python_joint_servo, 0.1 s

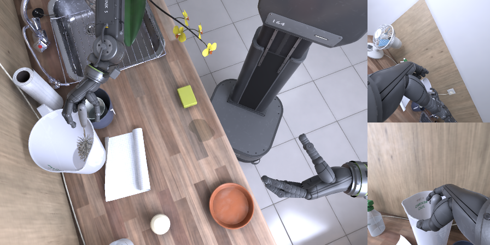R joints 82 88 -104 108 -1 -28 145, 556 -446 1180, 67 36 -65, 64 -73 25, 49, tips 13 8 104, 19 70 105, 6 69 105, -9 34 53, -18 33 47. L joints 46 27 -20 107 91 -57 81, 518 28 1411, -27 -95 13, -91 30 27, 81, tips 13 10 103, 18 -89 104, 3 -89 105, -11 -90 102, -24 -88 86. Torso joints 922. Camera 681 -105 1938, -28 -12 -95, -39 92 0
right.servo_j([1.430, 1.542, -1.814, 1.885, -0.018, -0.492, 2.533])
right.gripper.move(0.049)
right.move_thumb(0.013, 0.008, 0.104)
right.move_index(0.019, 0.070, 0.105)
right.move_middle(0.006, 0.069, 0.105)
right.move_ring(-0.009, 0.034, 0.053)
right.move_little(-0.018, 0.033, 0.047)
left.servo_j([0.795, 0.470, -0.350, 1.875, 1.592, -1.001, 1.414])
left.gripper.move(0.081)
left.move_thumb(0.013, 0.010, 0.103)
left.move_index(0.018, -0.089, 0.104)
left.move_middle(0.003, -0.089, 0.105)
left.move_ring(-0.011, -0.090, 0.102)
left.move_little(-0.024, -0.088, 0.086)
torso.move(0.922)

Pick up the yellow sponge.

right.servo_j([1.437, 1.577, -1.807, 1.907, 0.008, -0.480, 2.499])
right.gripper.move(0.060)
right.move_thumb(0.013, 0.002, 0.104)
right.move_index(0.020, 0.075, 0.105)
right.move_middle(0.005, 0.075, 0.105)
right.move_ring(-0.008, 0.034, 0.055)
right.move_little(-0.017, 0.032, 0.048)
left.servo_j([0.794, 0.470, -0.350, 1.877, 1.592, -1.001, 1.415])
